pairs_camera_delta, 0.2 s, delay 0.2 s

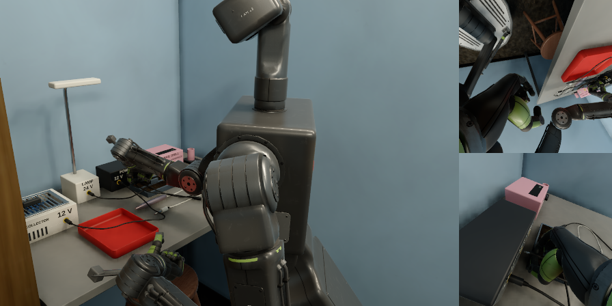R -357 113 1457, -29 80 53, 66 -23 71, 1, tips 18 34 107, 19 54 109, 6 46 63, -10 43 56, -22 42 51. L -160 224 933, 7 -51 86, -13 -86 -50, 14, tips 17 -27 106, 17 -67 107, 7 -44 74, -10 -41 66, -22 -39 59. Base. Camera 624, 2 -94 -33

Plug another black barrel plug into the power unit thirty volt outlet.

R: position x=-8 y=-3 z=+6 rotation rx=+0.0 ry=-0.1 rz=+0.1 grip=-1 thumb thumb_x=+0 thumb_y=+12 thumb_z=-7 index index_x=+3 index_y=-14 index_z=-9 middle middle_x=+0 middle_y=+0 middle_z=+0 ring ring_x=+0 ring_y=+0 ring_z=+0 little little_x=+0 little_y=+0 little_z=+0 | L: position x=+0 y=+0 z=+0 rotation rx=+0.0 ry=+0.0 rz=+0.1 grip=+1 thumb thumb_x=+0 thumb_y=+1 thumb_z=+0 index index_x=+0 index_y=+0 index_z=+0 middle middle_x=+0 middle_y=+0 middle_z=+0 ring ring_x=+0 ring_y=+0 ring_z=+0 little little_x=+0 little_y=+0 little_z=+0 | base forward=+0 left=+0 turn_left=+0.0
